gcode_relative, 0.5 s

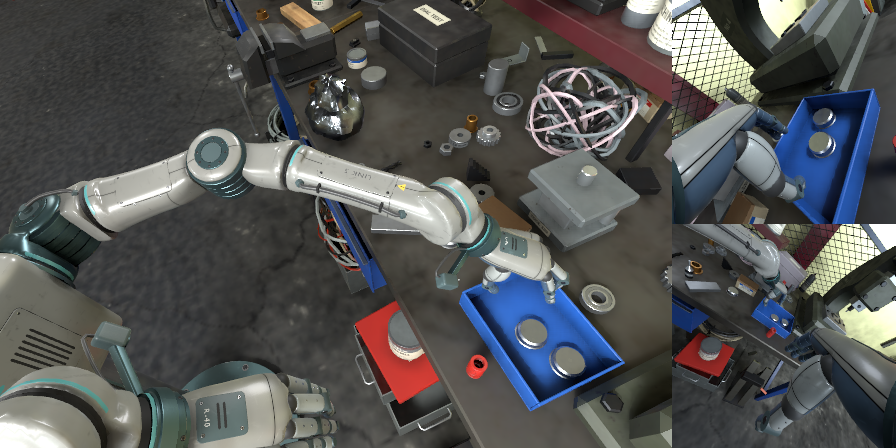R 489 -1 242, 0 0 -100, 91 41 0, 93, tips 15 -10 122, 21 103 119, 4 105 123, -13 105 119, -28 101 98. L 804 250 85, 20 -2 -98, -97 10 -20, 67, tips 15 -7 122, 24 -88 123, 6 -88 123, -9 -31 78, -18 -33 70. Camera 628 -43 683, -21 55 -81, 98 16 -14

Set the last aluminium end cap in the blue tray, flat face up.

T2 G91 G1 X-56.0 Y83.4 Z1.5 A0.6 B4.4 C-8.5 S67.3
